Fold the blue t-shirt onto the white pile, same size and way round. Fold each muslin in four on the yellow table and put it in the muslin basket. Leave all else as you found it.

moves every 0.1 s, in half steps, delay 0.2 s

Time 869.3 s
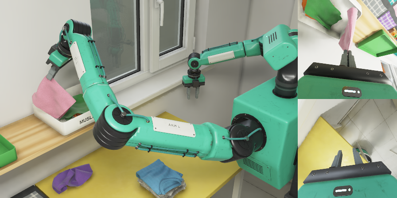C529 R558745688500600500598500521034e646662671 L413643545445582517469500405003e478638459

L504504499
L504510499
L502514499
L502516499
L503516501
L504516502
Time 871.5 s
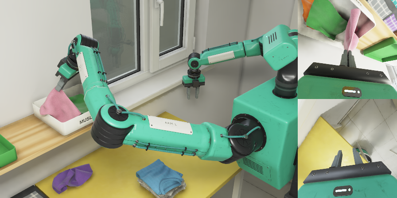C529 R558745688500600500598500521034e646662671 L416661557446583514468495405003e476641464

L510512525497500499500
L513512525497500499500
L513512525496502501500e499488530
L510512525497502499500
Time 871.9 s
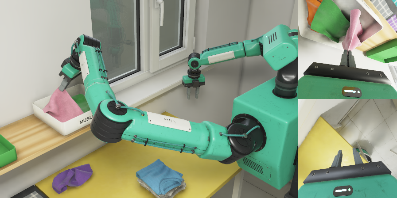C529 R558745688500600500598500521034e646662671 L417664563446583513467493406003e475640469

L510512525497500499500
L511514524497500499500
L511514524496502498500
L509514523496502498500
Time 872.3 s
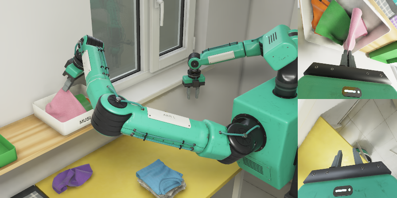C529 R558745688500600500598500521034e646662671 L419667569447584511467491406003e474638475

L510514522
L510516522497500499500
L510516522496500501500
L510516522496502501500
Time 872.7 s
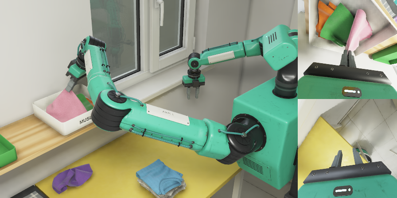C529 R558745688500600500598500521034e646662671 L421671574448585509466489407003e474638480

L509514520
L508514519497500499500
L508514519
L510514518497502499500
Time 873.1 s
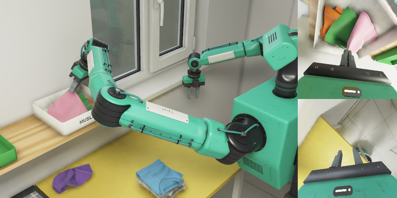C529 R558745688500600500598500521034e646662671 L422675579448585507465486407003e473638485

L510512518
L510512518497502499500e502496528
L507512517
L506510515
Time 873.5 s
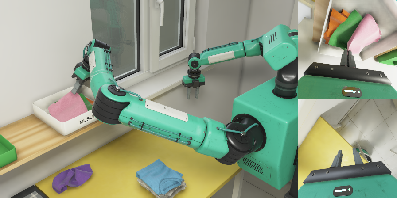C529 R558745688500600500598500521034e646662671 L424679584448586505465485408003e473638490

L507510514497500499500
L508510512
L508510512497502499500
L506508513
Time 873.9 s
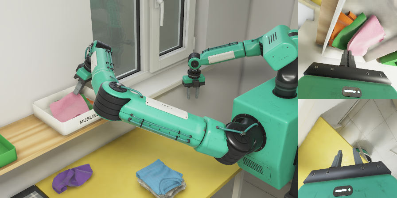C529 R558745688500600500598500521034e646662671 L425682588449586504464483408003e473638494

L505506511498500501500
L506506508498500501500
hold
hold
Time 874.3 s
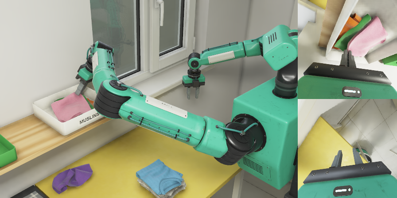C529 R558745688500600500598500521034e646662671 L426684591449586503464482409003e473638497

hold
hold
hold
L503502501
L504506502
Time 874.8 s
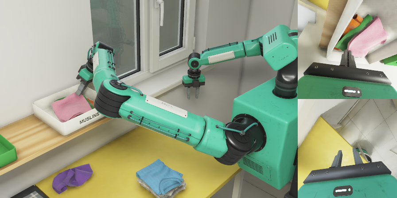C529 R558745688500600500598500521034e646662671 L426685591449586503463481409003e473638498

L505508504
L505508504
L504508502
L504506502
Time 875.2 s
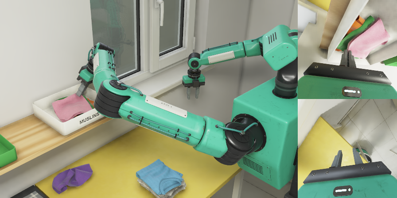C529 R558745688500600500598500521034e646662671 L427686592449586503464481409003e473639498

hold
hold
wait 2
L502498499500500500517
hold
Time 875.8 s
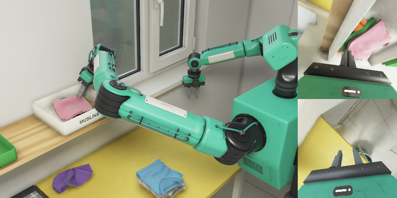C529 R558745688500600500598500521034e646662671 L427688593449586503464481409003e473640499

hold
hold
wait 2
L505492497
L511482498
